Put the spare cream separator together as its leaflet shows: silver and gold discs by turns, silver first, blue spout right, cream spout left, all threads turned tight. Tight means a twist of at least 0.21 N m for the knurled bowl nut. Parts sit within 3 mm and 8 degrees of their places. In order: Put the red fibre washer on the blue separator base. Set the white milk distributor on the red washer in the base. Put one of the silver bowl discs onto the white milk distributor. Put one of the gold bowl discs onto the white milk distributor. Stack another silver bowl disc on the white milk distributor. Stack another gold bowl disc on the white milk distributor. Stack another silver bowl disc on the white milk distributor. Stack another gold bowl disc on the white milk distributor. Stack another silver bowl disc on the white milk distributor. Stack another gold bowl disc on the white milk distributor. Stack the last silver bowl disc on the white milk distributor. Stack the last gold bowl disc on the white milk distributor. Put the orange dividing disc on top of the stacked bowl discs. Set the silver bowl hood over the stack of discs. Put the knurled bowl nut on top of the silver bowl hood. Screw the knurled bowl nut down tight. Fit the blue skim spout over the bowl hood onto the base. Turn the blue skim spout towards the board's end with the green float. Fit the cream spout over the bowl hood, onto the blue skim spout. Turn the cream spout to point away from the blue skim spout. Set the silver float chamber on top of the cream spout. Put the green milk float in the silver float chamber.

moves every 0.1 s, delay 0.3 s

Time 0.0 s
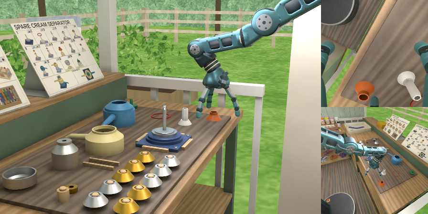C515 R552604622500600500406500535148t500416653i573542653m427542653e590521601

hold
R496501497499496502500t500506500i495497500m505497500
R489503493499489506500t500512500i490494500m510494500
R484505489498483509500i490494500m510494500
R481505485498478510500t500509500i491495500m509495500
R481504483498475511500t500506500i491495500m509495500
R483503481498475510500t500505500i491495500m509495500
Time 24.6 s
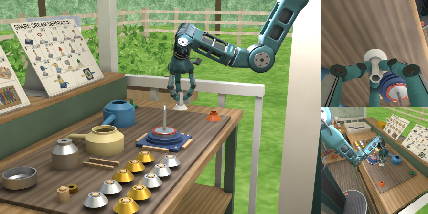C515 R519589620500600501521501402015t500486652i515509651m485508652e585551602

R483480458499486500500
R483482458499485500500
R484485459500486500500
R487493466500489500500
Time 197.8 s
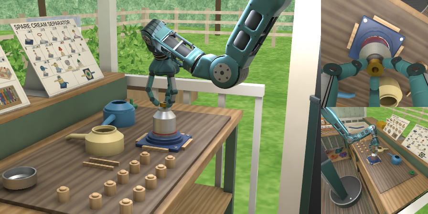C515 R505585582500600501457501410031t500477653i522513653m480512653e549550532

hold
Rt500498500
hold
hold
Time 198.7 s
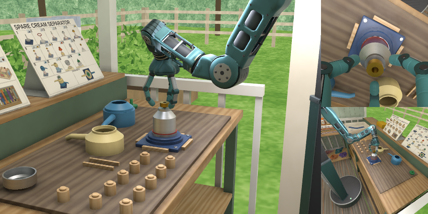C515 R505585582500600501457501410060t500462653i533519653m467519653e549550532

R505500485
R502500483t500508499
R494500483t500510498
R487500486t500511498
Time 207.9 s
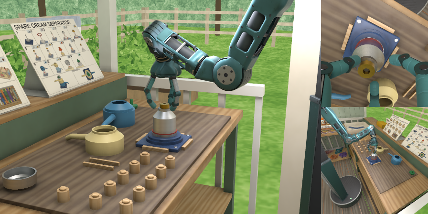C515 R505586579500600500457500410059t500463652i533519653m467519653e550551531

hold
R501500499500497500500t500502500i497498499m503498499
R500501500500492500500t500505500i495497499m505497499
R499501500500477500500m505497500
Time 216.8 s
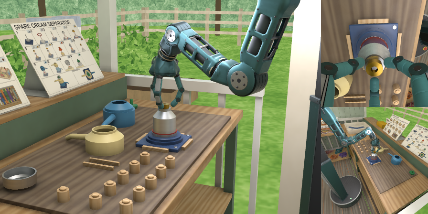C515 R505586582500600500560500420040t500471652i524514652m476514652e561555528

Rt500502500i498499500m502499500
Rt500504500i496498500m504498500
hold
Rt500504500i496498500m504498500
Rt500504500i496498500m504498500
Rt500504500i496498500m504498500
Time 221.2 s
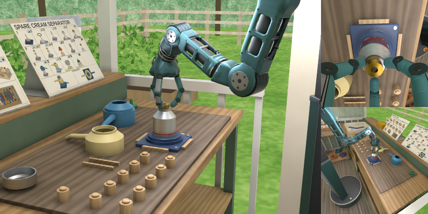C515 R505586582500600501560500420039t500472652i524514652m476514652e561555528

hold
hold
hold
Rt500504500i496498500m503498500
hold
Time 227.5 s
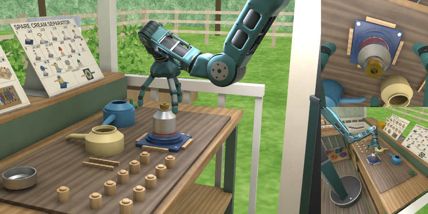C515 R505586582500600500439500421146t500418653i570540653m430541652e547549533

R500490500500497500500
R499480501500493500500
R495472505500485500500
R490467510501478500500
R485464517501476500500
R480463522501476499500
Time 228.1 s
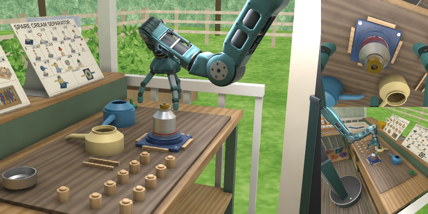C515 R505582582500600500443500418146t500418653i570540653m430541652e546549534

R477464527502479499500
R475467529502482500500
R474469531503484500500
R473471532503486500500
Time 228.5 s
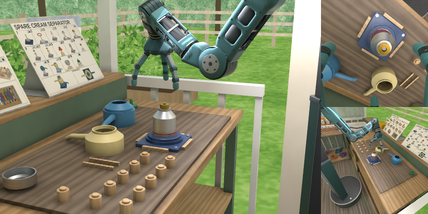C515 R499567588500600501474501404146t500418653i570540653m430541652e540544539

R473473533503488500500
R473474534503489501500
R473475534504491501500
R474476535504492501500
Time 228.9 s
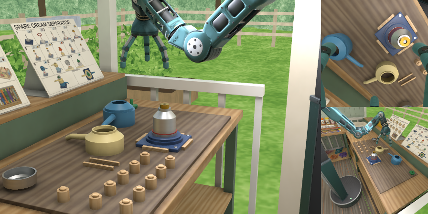C515 R487553602500600505498505400146t500418653i570540653m429541652e531533548

R474476536504493501500
R475476536504494501500
R476476536505496502500
R478477536505497502500
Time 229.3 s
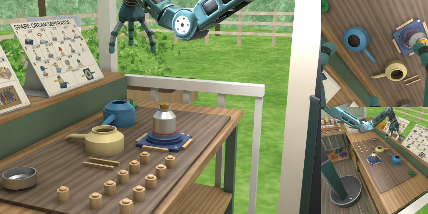C515 R475542616499600509513509401146t500418653i570540653m429541652e523518558

R483480530505498502500
R489484521504499501500
R495492511
hold
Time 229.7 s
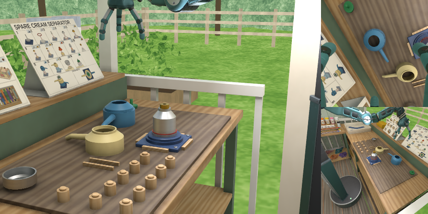C515 R465533630497599514520514403146t500418653i570540653m429541652e517497566

hold
hold
hold
R500500500
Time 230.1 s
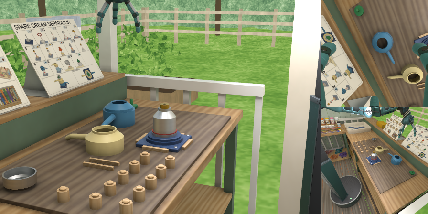C515 R461528638496598518521518404146t500418653i570540653m429541652e516486568

R500501500
R500504500e501506499
R500508500e501511500
R500513500e501515499
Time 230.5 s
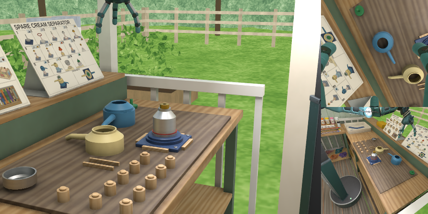C515 R461528638496598518521519404146t500418653i570540653m429541652e516486568

R500517500e501518499
R500522500e500523499
R500525500e500525499
R500528500e500527499
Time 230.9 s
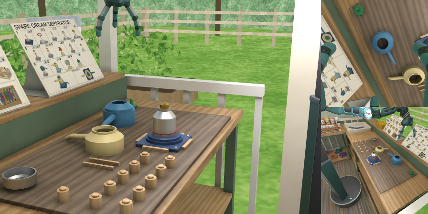C515 R461531638496598518521519404146t500418653i570540653m429541652e516490568

R500527500e500526499
R500525500e500525500
R500522500e500523500
R500523500e500524500
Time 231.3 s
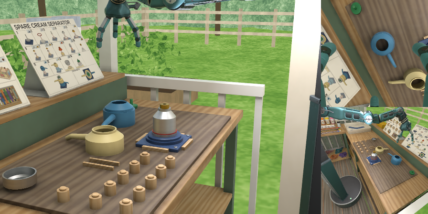C515 R461542638496598518521519404146t500418653i570540653m429541652e516501568

R500523500e500524500
R500523500e500524500
R499522500e500523500
R500522500e500523500
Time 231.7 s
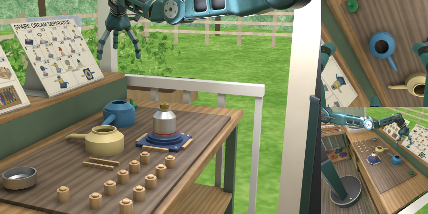C515 R461553638496598518521519404146t500418653i570540653m429541652e516511568

R500522499e500523500
R500522499e500524500
R500523500e500524500
R500522500e500523500
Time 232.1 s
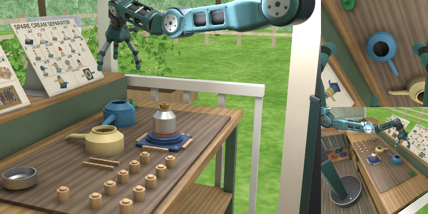C515 R461563638496598518521519404146t500418653i570540653m429541652e516521568

R500523500e500523500
R500522500e500523500
R500523500e500524500
R500522500e500523500
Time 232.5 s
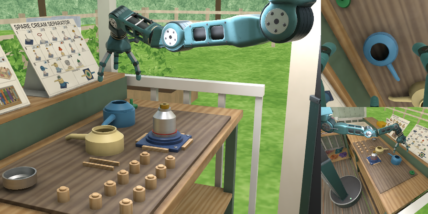C515 R461573638496598518521519404146t500418653i570540653m429541652e516531568

R500523500e500523500
R500521500e500523500
R500518500e500521500
R500513500e500517500
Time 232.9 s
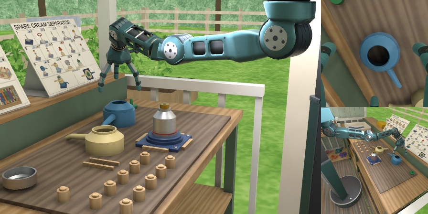C515 R461583638496598518521519404146t500418653i570540653m429541652e516541568

R500509500
R500504500
hold
hold
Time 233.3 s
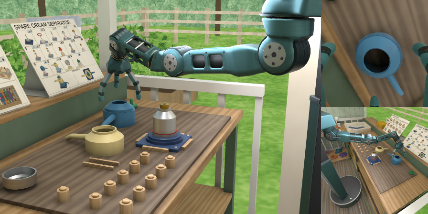C515 R461591638496598518521519404146t500418653i570540653m429541652e516550568

hold
hold
R499515500501500501500
R499529501
R499535501
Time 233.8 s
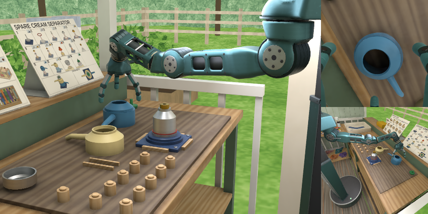C515 R461592638496598518521519404146t500418653i570540653m429541652e516550568

R499532501
R500525500
R501516499
R500507499
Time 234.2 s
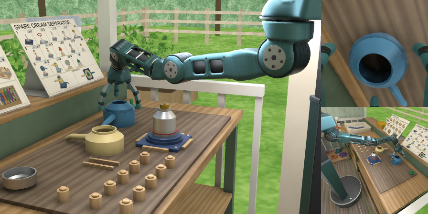C515 R461601638495598519521519404146t500418653i570540653m429541652e517555567

R500502500
hold
hold
R500500500
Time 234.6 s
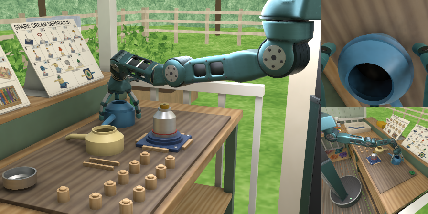C515 R461609638495598519521519404146t500418653i570540653m429541652e517557567

Rt500503500i498499500m503498501
Rt500506500i496498500m505497501
Rm505497500
Ri496498500m504498500
Rt500502500i497498500m503498500
Rt500502500i497498500m504498500
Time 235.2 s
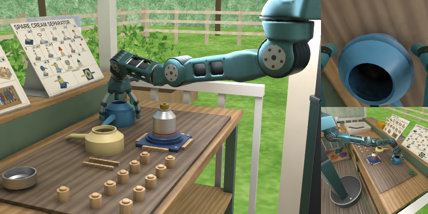C515 R461609638495598519521519404139t500422653i567539653m433539653e517557567

Rt500502500i497498500m504498500
Rt500503500i497498500m504498500
Rt500503500i497498500m504498500
Rt500503500i497498500m504498500
Rt500503500i497498500m504498500
Rt500499500i499500500m501500500
Rt500503501i495497501m505497501
Rt500507501i490494501m509495501
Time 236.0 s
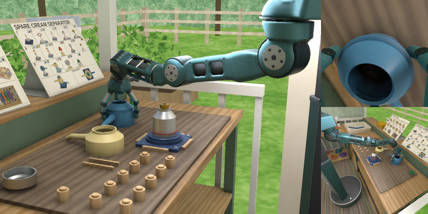C515 R461609638495598519521519404124t500428653i561535653m440534653e517557567

R500499500i491495501
R500497500t500508501i490494501m510494501
R500494500
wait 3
R500498500
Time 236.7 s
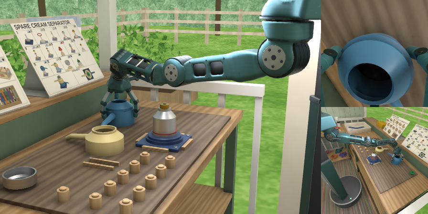C515 R461608638495598519521520404121t500430653i560534653m442533653e517557567

R500495500
R500490500e500491500
R500484499e500483500
R500478499e500478500
R501476499e500478500
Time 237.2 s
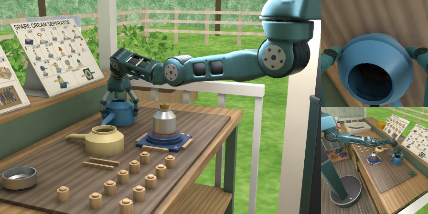C515 R461607638495598519521520404121t500430653i560534653m442533653e517556567

R501471500e500476500
R500472500e500476500
R500476500e500477500
R500477499e500477500
